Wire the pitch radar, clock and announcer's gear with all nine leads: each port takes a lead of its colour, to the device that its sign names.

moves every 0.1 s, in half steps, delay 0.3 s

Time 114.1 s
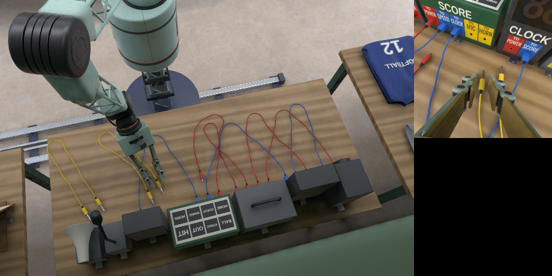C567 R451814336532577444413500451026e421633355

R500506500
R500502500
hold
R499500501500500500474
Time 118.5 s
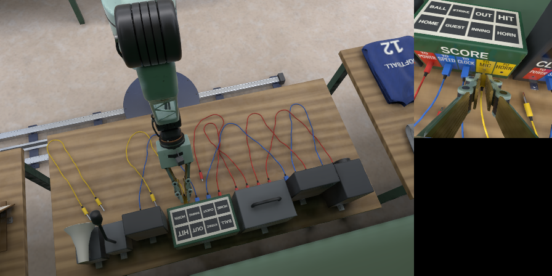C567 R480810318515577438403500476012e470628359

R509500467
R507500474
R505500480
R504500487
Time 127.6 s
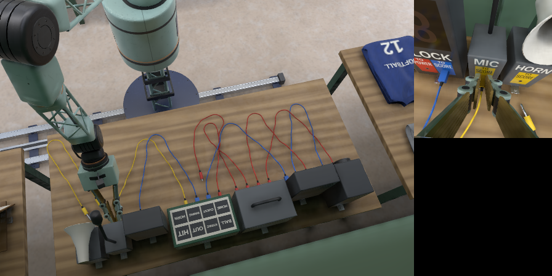C567 R415810298515576437403500476012e405628360

hold
hold
hold
hold
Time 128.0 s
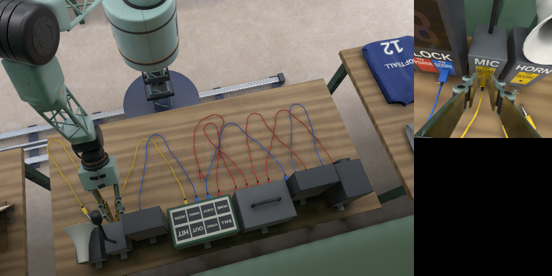C567 R416810298515576437403500477026e405628360

R497492506
R494476516
R479464529500492500500
R458462546500478500500
R440470551501468499500
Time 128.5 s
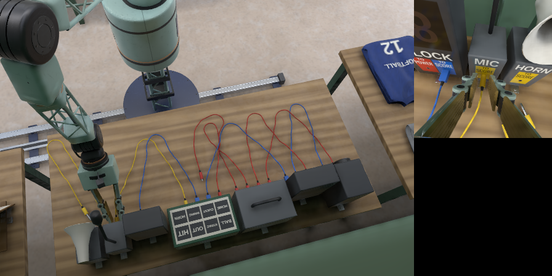C567 R415809299515576437403500476026e405628360

R433484552501462499500
R431504548501460499500
R431518545501462499500
R442524539503470497500
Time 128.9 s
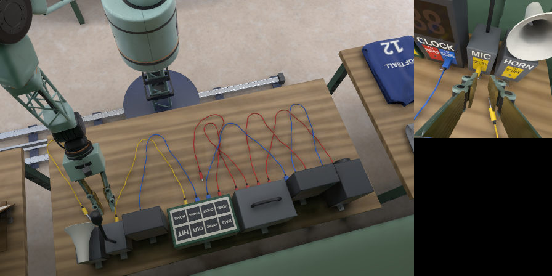C567 R406802308524576440407499462027e393620367

R463524528501482499500
R482518516501492499500
R495508506
R499502501
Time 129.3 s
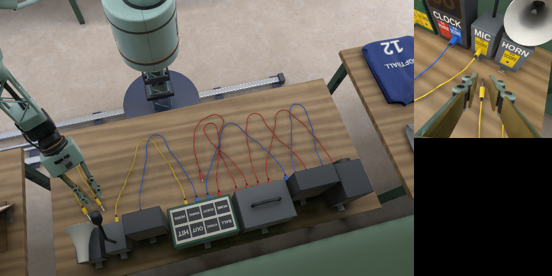C567 R393805317538577448419500441027e372623375

hold
hold
R499516499
R499532499
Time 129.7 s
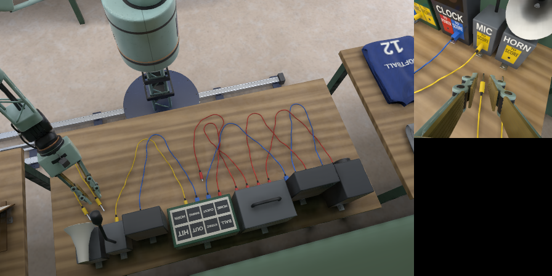C567 R392807318539576449420500440027e368626376

R499546499
R499544499
R500536500499500501500
R500524500
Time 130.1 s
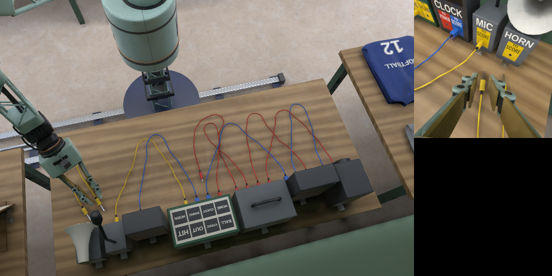C567 R392812318539577449420501440027e367628375

R500512500
hold
hold
hold
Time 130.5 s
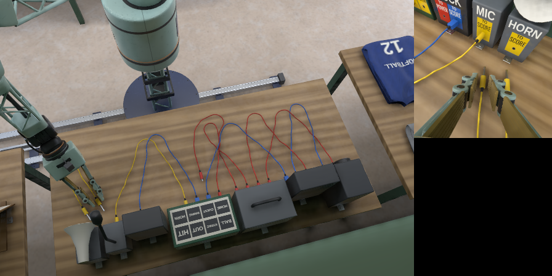C567 R392818318539576449420500440027e365636373

R500500500500500500474
hold
hold
hold
hold
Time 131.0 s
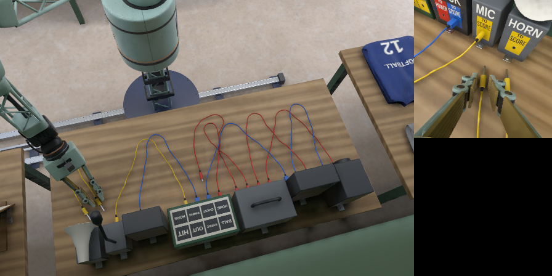C567 R392818318539577449420500440027e366636372

hold
hold
hold
R500482500
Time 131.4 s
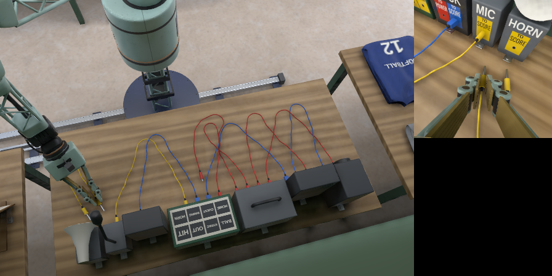C567 R392818318539576449420500440012e365636372

R501460501
R506430503500502500500
R511410502500506500500
R528402504501508499500
R550406508501510499500
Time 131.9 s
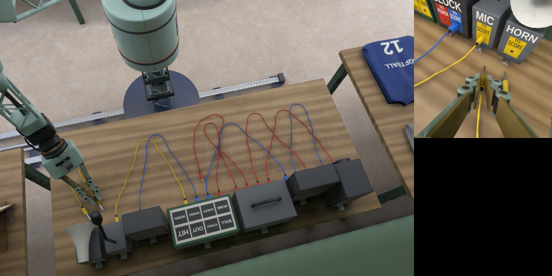C567 R392813318538576448420500440012e366633374

R574426511501510499500
R593446515500512500500
R604470517499514499500
R610488519500514497500
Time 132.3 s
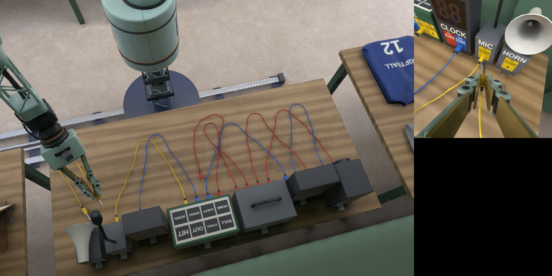C567 R399793319534577446416500446012e375614379

R611498518500514497500
R613500519500514500500
R611502521500514500500
R611506518500514500500
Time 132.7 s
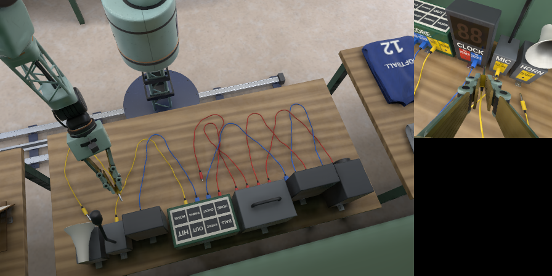C567 R421788323529577442411500455012e395605376

R608518512499514499500
R605532507499512499500
R595550497499512499500
R582566491500512500500
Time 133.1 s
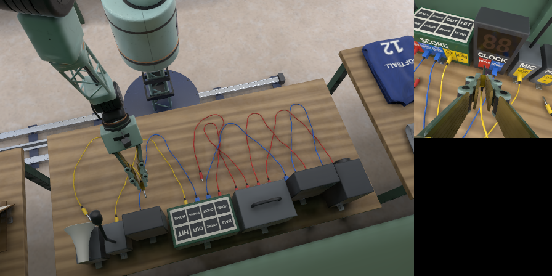C567 R444788327522577440406500465012e421605369

R562574483500510500500
R542570481500506500500
R523554483500504500500
R512536490
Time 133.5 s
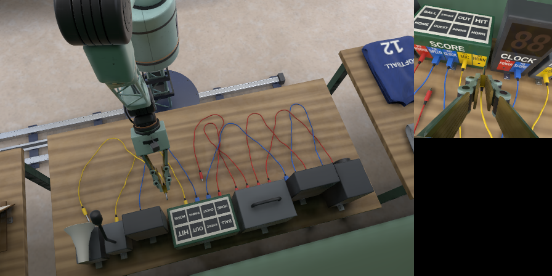C567 R463800326517577438404500474012e447616361

R504516496
hold
hold
hold
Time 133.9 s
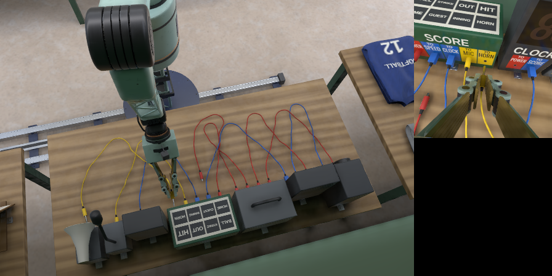C567 R467810323515577438403500476012e457628356

R504500487
R506500476
R506500476
R503498481
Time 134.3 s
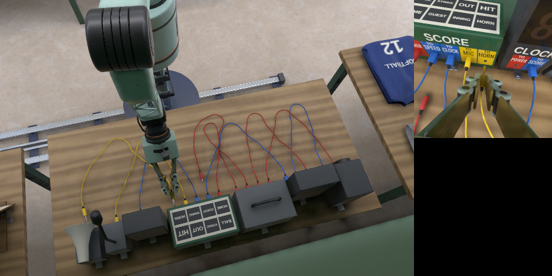C567 R468810323515577438403500476012e457629356

R505498483
R506500479
hold
hold
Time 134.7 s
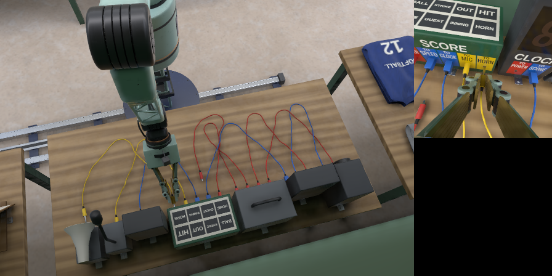C567 R469810318515577438403500476012e457628357

R501500496497500500500
hold
hold
R502498489
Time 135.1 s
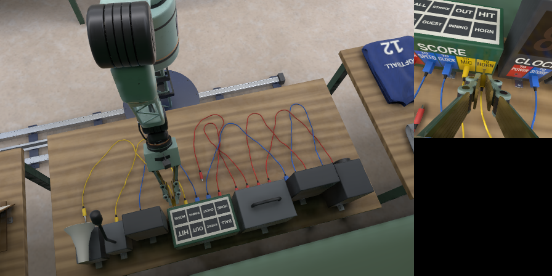C567 R469810316515577438403500476012e458627357

R505498480
R507500474
R506500473
R507500466
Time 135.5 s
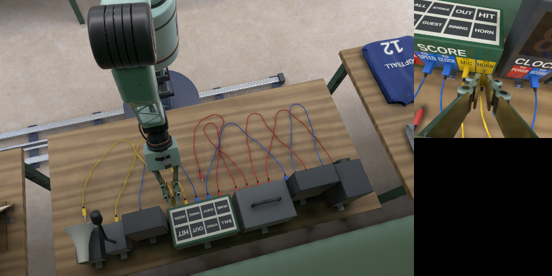C567 R469810315515577438403500476012e458628357

R510498460
R507500471
R505498480
R502500491
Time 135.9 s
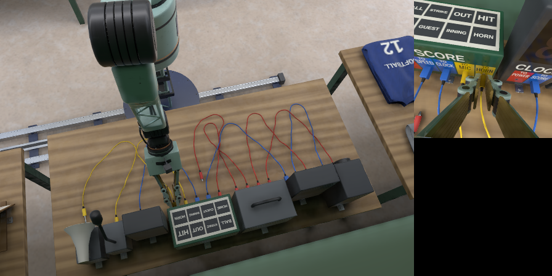C567 R470810312515578439403500476012e458627357

R500500503
R500500503
R500500503
hold
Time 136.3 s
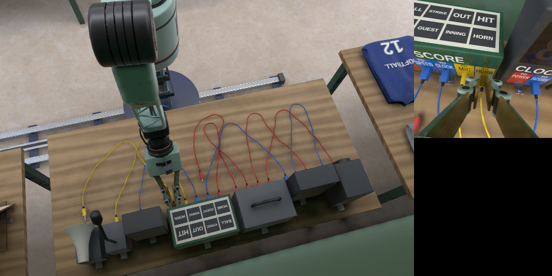C567 R470810311515577438403500476012e458627357

hold
R500500503501500499514
hold
hold
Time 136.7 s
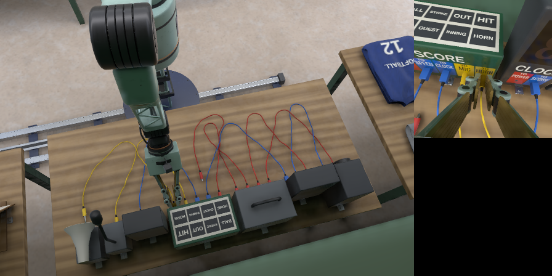C567 R470810312515576437403500476012e459628357

R500500500
hold
hold
hold
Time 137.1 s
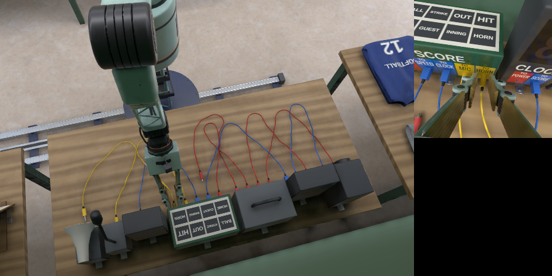C567 R470810312515576437403500477026e458628357

hold
R500492506
R499480513
R508466532
R525462556
R545468572
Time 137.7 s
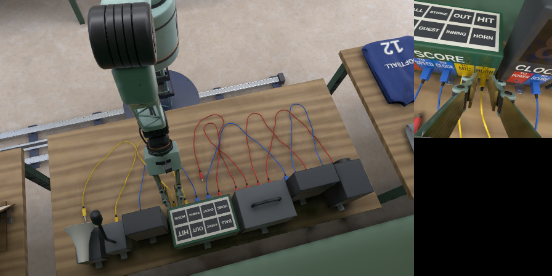C567 R470810312515577438403500476026e458627357

R561484578
R573498578
R575504578499498501500
R568510574
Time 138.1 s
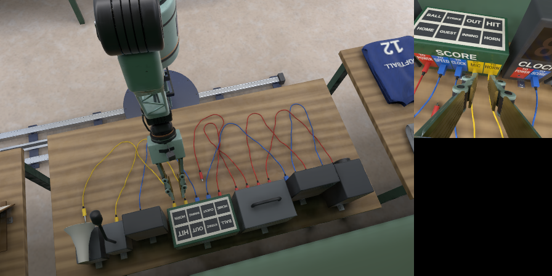C567 R475802322516576437403501476026e464621361

R558520564
R543524548
R528522531
R513516518
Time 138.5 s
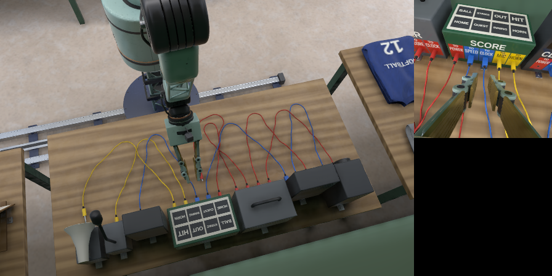C567 R490803338515576437403500476026e485623364

R505508507
hold
hold
R500516497
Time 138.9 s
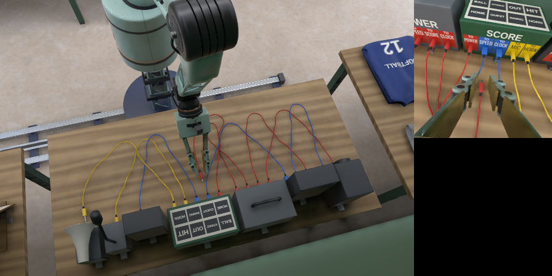C567 R496807346515576437403499476026e497630366

R499532499501498499500
R499546499
R499544499500498500500
R500536500
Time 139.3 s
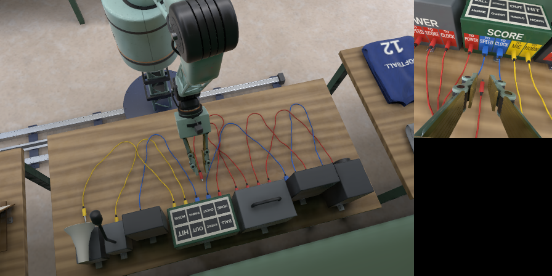C567 R496808346516576437403500476026e497631365

R500524500
R499512501
R500506500
hold
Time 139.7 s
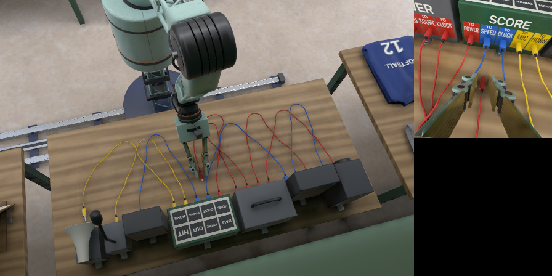C567 R496817345516576438403500474026e497641361

R500500500500500500474
hold
hold
hold
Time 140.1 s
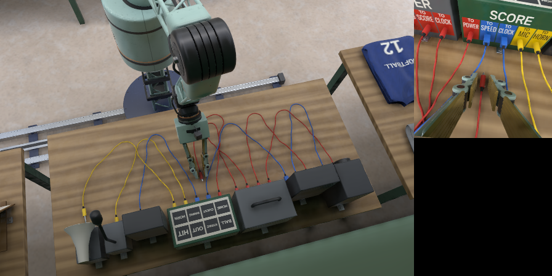C567 R496819346516576438403500474026e497643360

hold
hold
hold
hold
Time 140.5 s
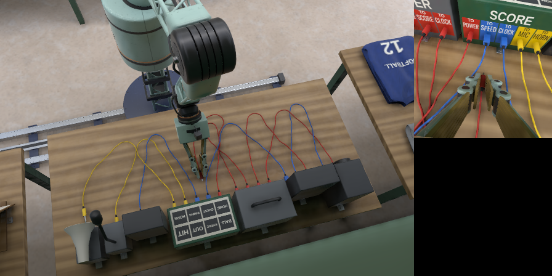C567 R496819345516576438403500474012e497643360

R500484500
R500464500
R493436499
R483420492
R463416485
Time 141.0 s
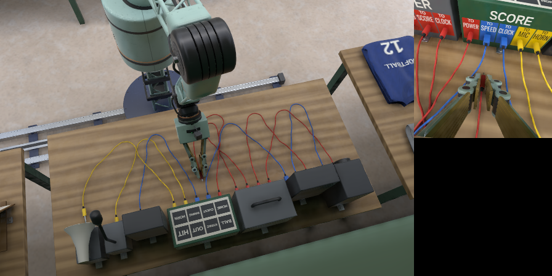C567 R496818345516576437403500474011e496642361

R441426476
R421446468
R408466464
R404484463500502500500
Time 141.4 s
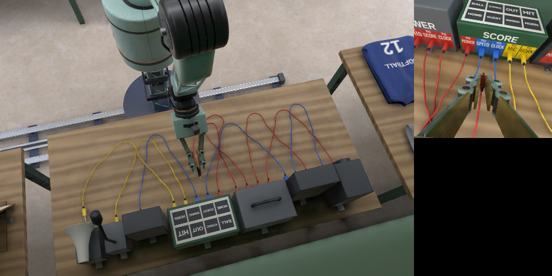C567 R492802344516576437403499475011e490625365

R402498459
R405508456
R407518453499502499500
R417532451
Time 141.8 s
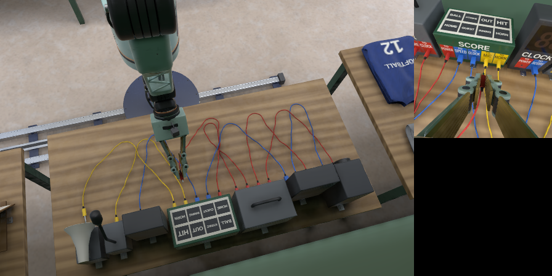C567 R474794337516577438403500475011e465614364

R428544448
R448554453
R467554459
R485542472
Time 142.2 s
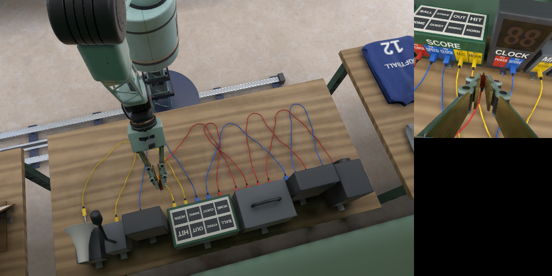C567 R455798328516576437403501475011e442617361

R494528483
R498512493
R500504497
hold
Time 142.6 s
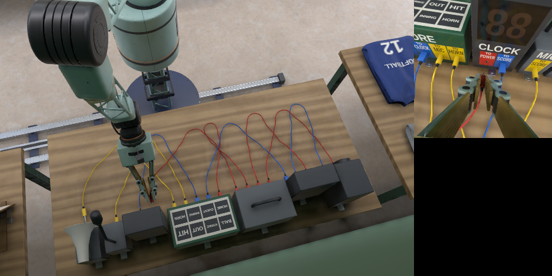C567 R447809319517576437403501475011e432627356

hold
R506500481
R510498463
R511500458
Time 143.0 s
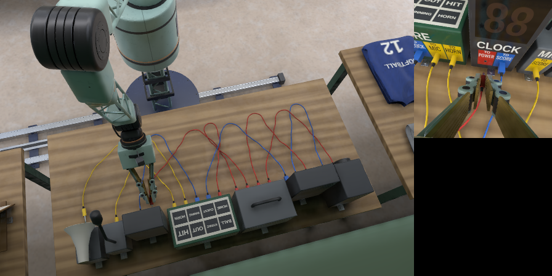C567 R447810318516576437403500476011e433629356

R509498467
R506498476
R505500483
R502500486
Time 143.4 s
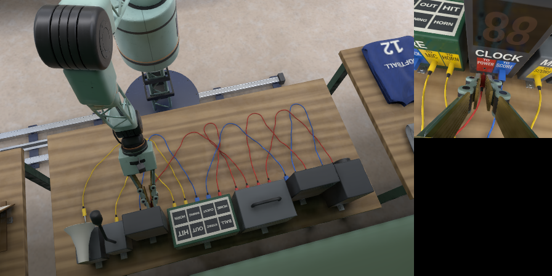C567 R448810311516576438403500476011e434628356

R504500484
R505498483
R505500480
R506500476
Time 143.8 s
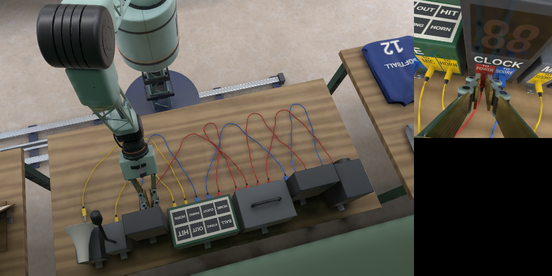C567 R449810308516577438403500476011e436628356

R506500479497500500500
hold
hold
R502500491
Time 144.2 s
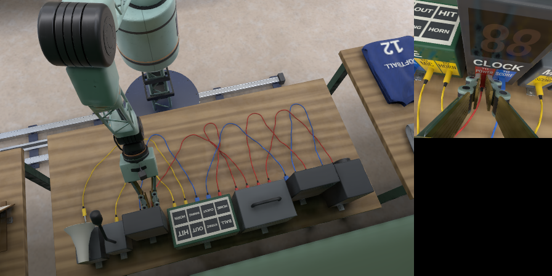C567 R450810306515578439403500476011e437627356

R499500501494500497500
R499500504
hold
hold
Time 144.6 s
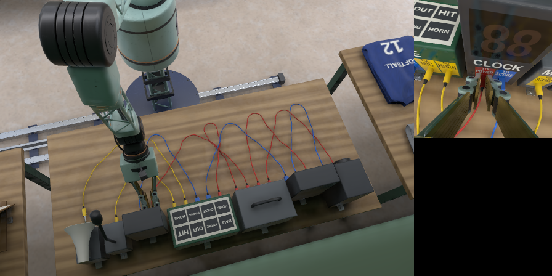C567 R450810306515577438403500476011e437627356

R500498503503500500515
R501500501500500500500
hold
hold
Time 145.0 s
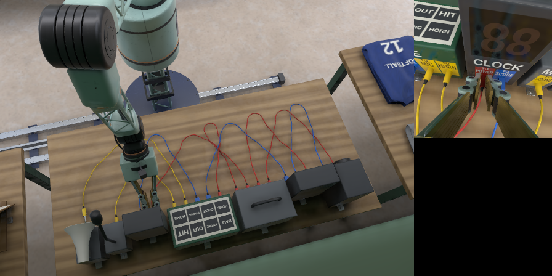C567 R450810306515576437403500477011e437628356

hold
hold
hold
hold
R497492506
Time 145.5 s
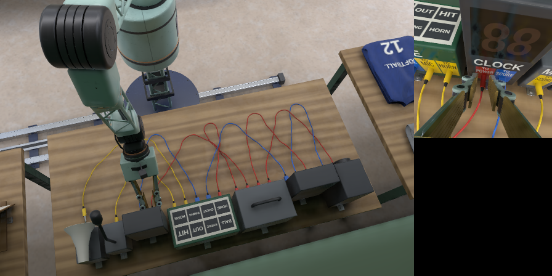C567 R450810307515576437403500477026e437628356

R493476513
R472464518
R441460519
R411470514
R394482506
